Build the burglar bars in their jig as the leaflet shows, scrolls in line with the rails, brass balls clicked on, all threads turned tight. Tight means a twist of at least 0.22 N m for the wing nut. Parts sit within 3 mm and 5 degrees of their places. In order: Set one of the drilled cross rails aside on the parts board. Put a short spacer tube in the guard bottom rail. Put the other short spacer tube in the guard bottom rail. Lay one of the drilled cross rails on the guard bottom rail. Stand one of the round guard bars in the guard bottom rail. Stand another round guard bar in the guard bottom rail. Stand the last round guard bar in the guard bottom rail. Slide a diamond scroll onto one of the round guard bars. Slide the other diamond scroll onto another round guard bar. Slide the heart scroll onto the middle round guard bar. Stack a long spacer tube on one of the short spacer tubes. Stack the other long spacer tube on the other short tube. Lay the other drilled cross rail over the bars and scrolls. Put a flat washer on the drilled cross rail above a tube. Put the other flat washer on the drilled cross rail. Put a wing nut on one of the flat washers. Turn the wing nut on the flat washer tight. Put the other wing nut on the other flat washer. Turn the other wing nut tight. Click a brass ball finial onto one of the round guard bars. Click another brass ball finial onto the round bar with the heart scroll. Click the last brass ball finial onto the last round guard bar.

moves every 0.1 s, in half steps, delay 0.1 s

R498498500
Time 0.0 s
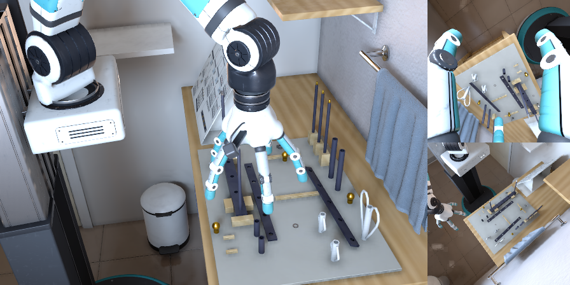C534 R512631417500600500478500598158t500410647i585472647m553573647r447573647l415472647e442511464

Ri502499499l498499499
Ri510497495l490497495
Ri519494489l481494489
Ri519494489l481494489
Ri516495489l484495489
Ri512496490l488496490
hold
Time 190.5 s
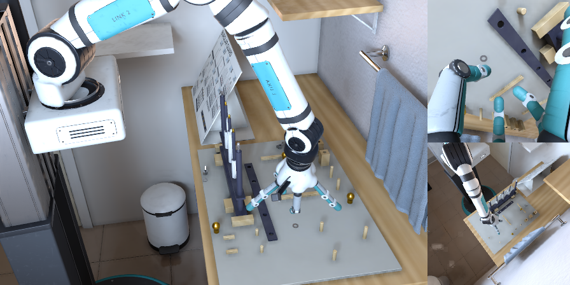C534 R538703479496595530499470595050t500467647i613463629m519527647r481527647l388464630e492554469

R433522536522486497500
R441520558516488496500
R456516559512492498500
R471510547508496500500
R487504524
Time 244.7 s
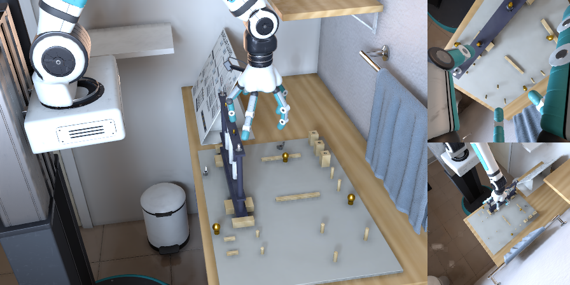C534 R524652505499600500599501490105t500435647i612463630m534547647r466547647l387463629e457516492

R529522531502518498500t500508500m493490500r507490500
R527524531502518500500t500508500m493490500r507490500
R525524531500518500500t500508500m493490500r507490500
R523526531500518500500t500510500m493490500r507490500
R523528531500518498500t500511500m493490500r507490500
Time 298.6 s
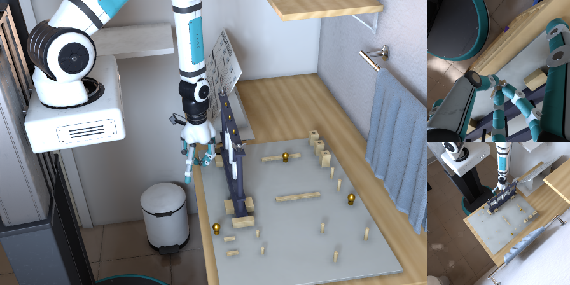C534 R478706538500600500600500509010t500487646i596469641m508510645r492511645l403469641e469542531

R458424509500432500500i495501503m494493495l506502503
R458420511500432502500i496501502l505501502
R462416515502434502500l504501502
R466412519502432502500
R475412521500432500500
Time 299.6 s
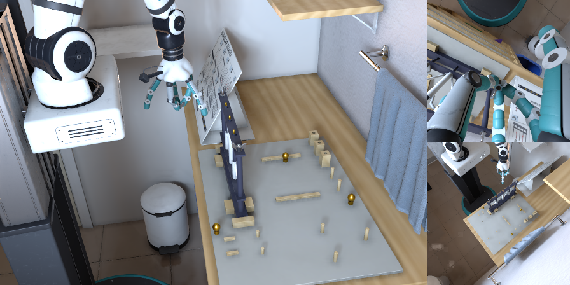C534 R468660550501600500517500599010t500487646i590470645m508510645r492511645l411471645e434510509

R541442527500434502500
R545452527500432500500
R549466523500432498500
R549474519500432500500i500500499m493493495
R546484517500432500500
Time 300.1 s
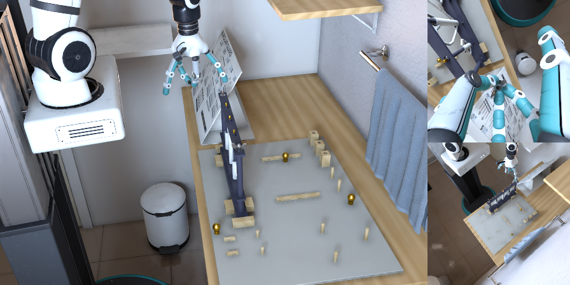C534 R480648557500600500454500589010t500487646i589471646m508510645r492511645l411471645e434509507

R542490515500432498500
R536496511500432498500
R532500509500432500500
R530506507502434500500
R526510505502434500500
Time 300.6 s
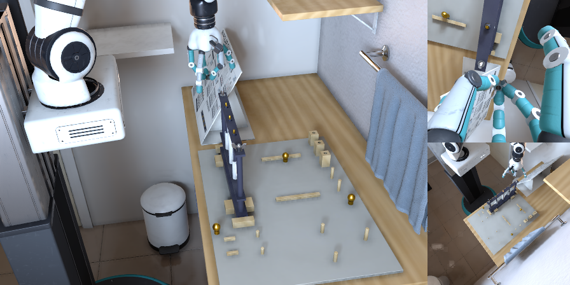C534 R491648561500600500410500543010t500487646i589471645m507510645r492511645l411471645e440512510

R518512504500432498500
R514512504500432498500
R510514502500432500500
R510516500502432500500
R506518498502432498500
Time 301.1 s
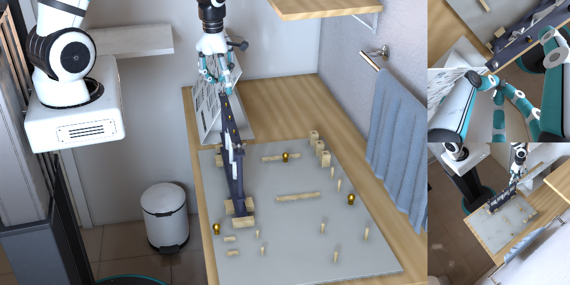C534 R495652562500600500402500479010t500487646i589471645m507510645r492511645l411471645e445515514

R502518498500438498500t500509495i500500501m492493494r507492494
R500510498500462500500
hold
hold
R498498498500500500500
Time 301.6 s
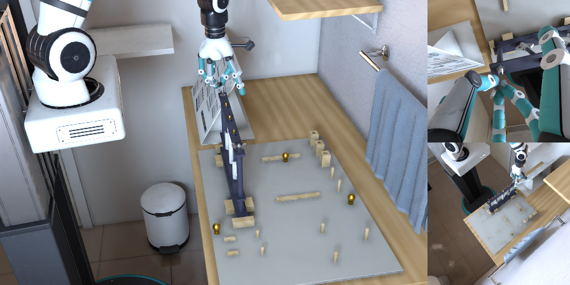C534 R496655562500600500413500451010t500487646i589471645m507510645r492511645l411471645e446516515

R498498498t500505497m495496496r505495496l501500500
hold
hold
R508498494502500500500t500506497m495496497r505495497
R516498490
R516500490502500500500
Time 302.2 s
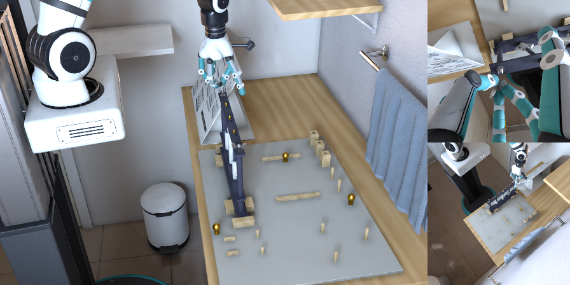C534 R497655562500600501413500451010t500486646i589471645m507510645r492511645l412471645e447517515

R510504494502500502500
R504506496
R500508498
R498510498
R498512496
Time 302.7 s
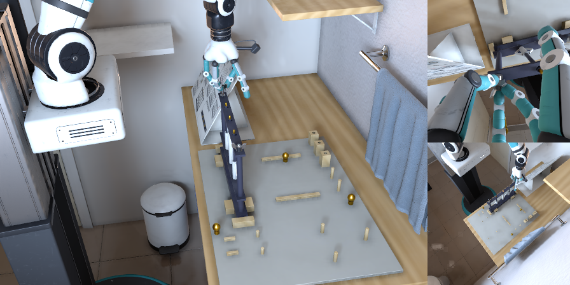C534 R499657561499600502413500451010t500486646i589471645m507510645r492511645l412471645e449518515

hold
hold
R500498498
hold
hold
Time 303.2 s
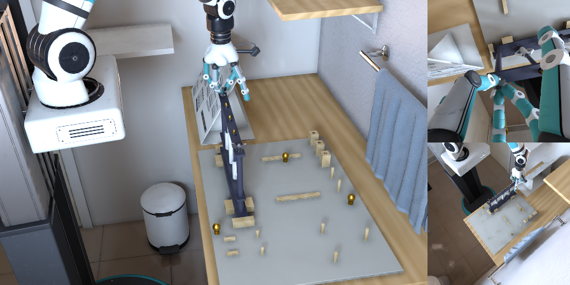C534 R499659561499600502413500451010t500486646i589471645m507511645r492511646l412471645e450518516

R498502498500500498500
R498506498i500500499r505494495l499500500
R498508500498500498500
R500506500498504498500
R498502498498522500500
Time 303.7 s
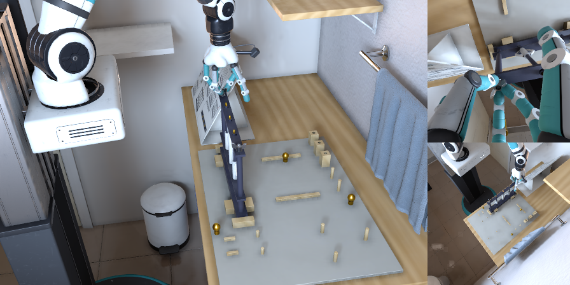C534 R499660561500600501413500451010t500487646i589471645m507511645r492511645l411471645e451519517

R500498498500546500500t500506497m495494496r506493496
R500498498500572500500t500507496m494493495r506492495
R498498498500592500500t500508496m493493494r506490494
R498498496500600500500m492493494
R498498496500602500500t500509495
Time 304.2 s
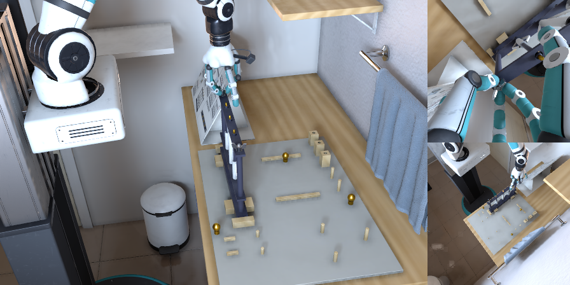C534 R499661561500600500401500511010t500487646i589471645m508510645r494511645l411471645e451519517

R498498496500602500500
R498498496500602500500
R498498498500602500500
R498498498500600500500
R498498498500600500500
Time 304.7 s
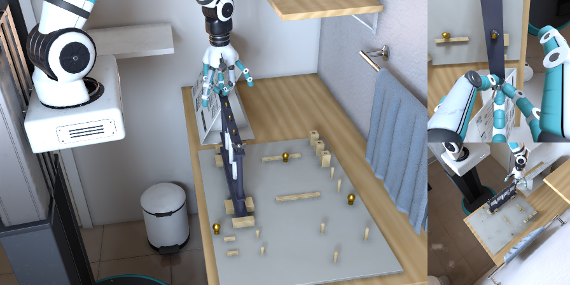C534 R499661561500600500453500588010t500487646i589471645m508510645r493511645l411471645e450519517

R498498498500602500500
R498498498500602500500
R498498498502600500500
R498498498502600500500
R498498498500602500500
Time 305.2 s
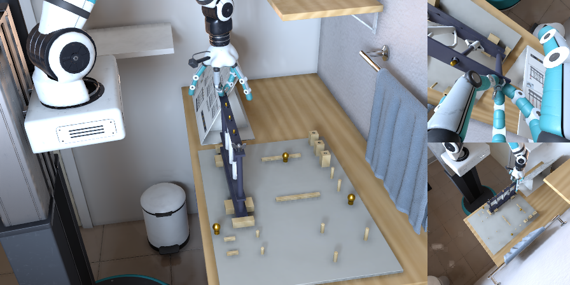C534 R499661561500600500545499589010t500487646i589471645m508510645r493511645l411471645e450519517

R498498498500602502500m491494494r505490493
R498498498502600500500
R498498498500600500500
R498498500500602500500
R498498498500602500500
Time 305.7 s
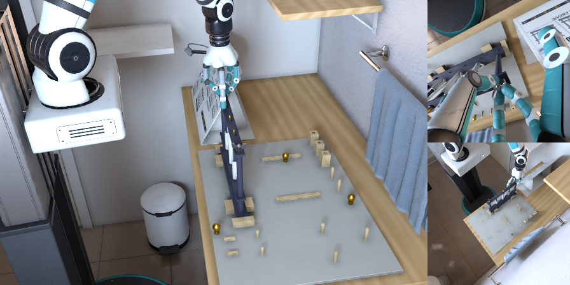C534 R499661561500600500599500513010t500487646i589471645m507510645r492511645l411471645e451520517

R498498498502600500500
R498498498502600500500
R498498498500602500500
R500498498500602500500
R500498498500602500500
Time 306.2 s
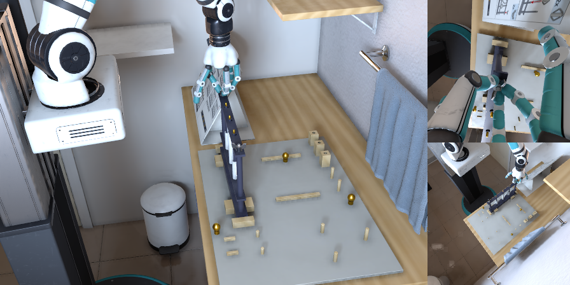C534 R499661561500600500567500426010t500487646i589471645m507510645r492511645l411471645e451520517

R498498498500602500500
R498498498500600500500
R500498498500600500500
R500498498500602500500
R498498498500602498500
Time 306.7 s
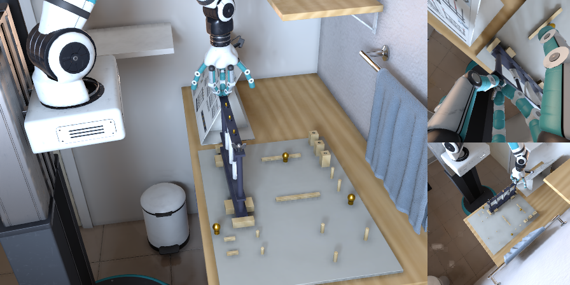C534 R499661561499600500477500403010t500487646i589471645m507510645r492511645l411471645e451520517

R498498498500574498500
R500498500502532500500
hold
R500498498500500500500t500508496
hold
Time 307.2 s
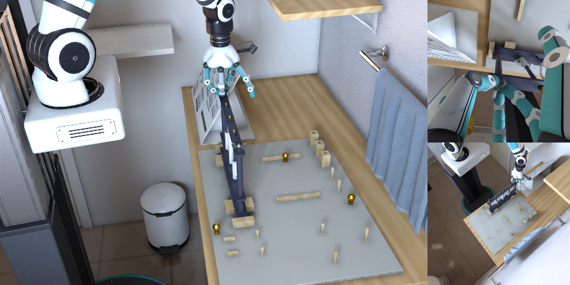C534 R499661561500600501438500422010t500487646i589471645m507511645r492511645l411471645e451520517

Rt500507496r506490494
R500498500500498498500t500504498m496497497r503495497
R500498500500496498500t500500499m499500500r500500501
R498498498500492500500t500499500m500501500r500501500
R500498498500488500500t500499500r499500500
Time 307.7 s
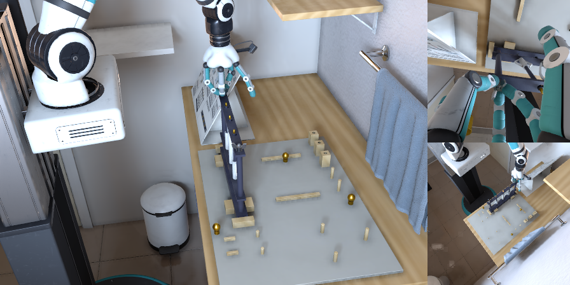C534 R499661561500600500439500421012t500487646i589471645m508511645r492512646l411471645e451520517

R500498498500484500500t500499500m500501499r499500499
R498498498500478500500t500498500i502500499m501501499r499501499l498500499
R498498498502452500500t500493500i504499498m504504500r497504499l496499498
R498498498502420500500t500490501i511496494m508509501r493509500l487496493
R498496496500402500500t500488501i517494490m508510502r492510501l484495490
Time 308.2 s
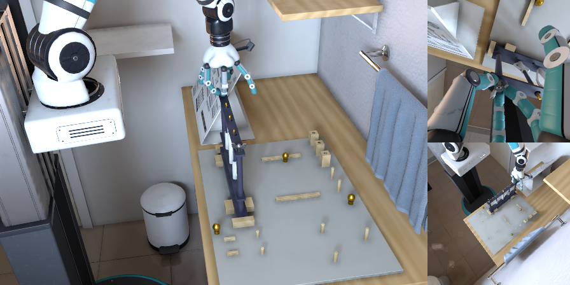C534 R499661562500600501467501405019t500482646i591470644m510514645r490515645l408470644e451519517

R498496496500396500500i516495490r495507502l485495490
R498496498500394500500i511497492m503504501l489496491
R498498498500396500500i507498494l492497493
R498498498500396500500i505499496
R498498498500396500500i504499497l497499497
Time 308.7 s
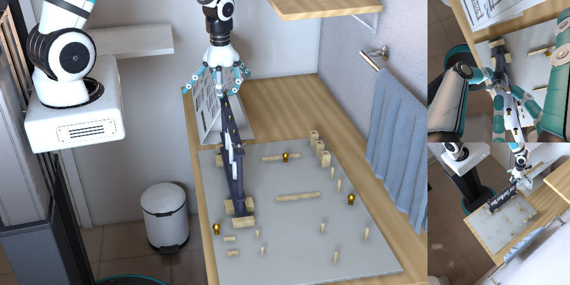C534 R499661561500600500561500421041t500472647i610465632m516523646r483523647l390464631e451519517

R498498498500394500500i502498497
R498498498500394500500i501498498
R498498498500394500500
R498498498500396500500i498499502l499500500
R498498496500396500500i504498496
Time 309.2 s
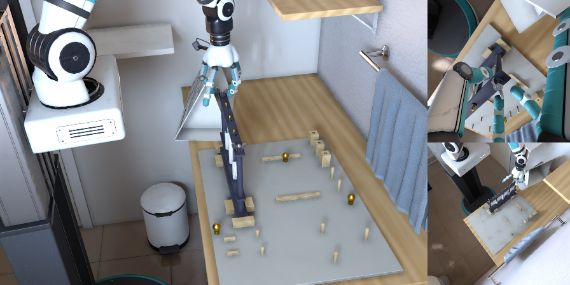C534 R499660562500600500598500519041t500472647i610465632m516523646r483523647l388463629e451519517

R498500496500394500500i505497495
R498500496500394498500i505498495
R498498498500396498500i501500499
R498498498500396500500i499501501
R500498498500396500500i498501502
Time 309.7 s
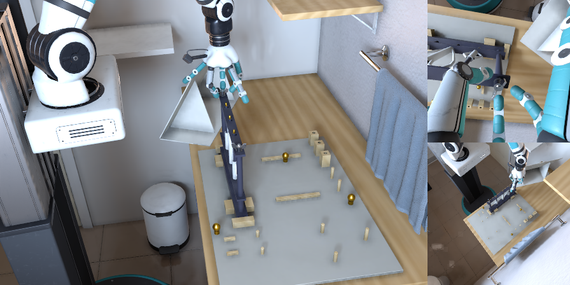C534 R499661561500600500546500589041t500472647i614463628m516523646r483523647l387464629e450519517

R500498498500422500500
R498498498500466500500
hold
hold
Rt500501500r500499500
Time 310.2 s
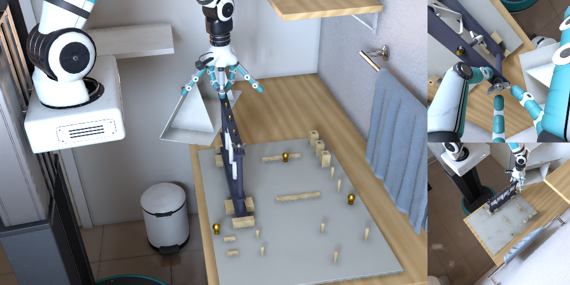C534 R499661561500600500503500600041t500472647i613463629m516523646r483523647l387464629e451519517

Rt500504500m498497500r502497500
Rt500508500m496494500r504494500
Rt500510500m494492500r506492500
Rt500511500m493490500r507490500
Rt500503499m497496499r503496499
Rt500506498i498501502m497496498r503495498l501500501
